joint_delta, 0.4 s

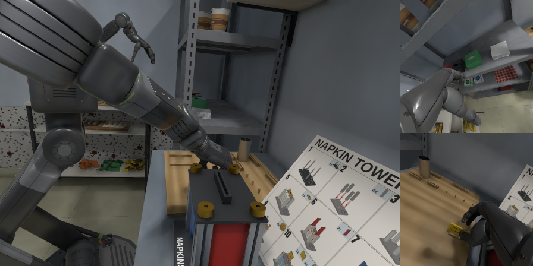R joints 44 97 -74 127 29 -33 89, 361 -389 94, 14 22 -96, 95 -30 7, 20, tips 15 30 124, 24 64 126, 6 64 125, -10 40 66, -21 39 59. L joints -5 89 48 116 91 -95 25, 338 426 400, 0 0 -100, -100 0 0, 96, tips 15 12 123, 21 -106 124, 4 -106 125, -13 -107 122, -28 -104 102. Torso joints 336. Base. Camera 39 -859 399, 46 83 -30, 88 -46 9

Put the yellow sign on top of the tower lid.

R489477472480432510550490t500505500i500494500m500495500r500500499l500500500 B500500500
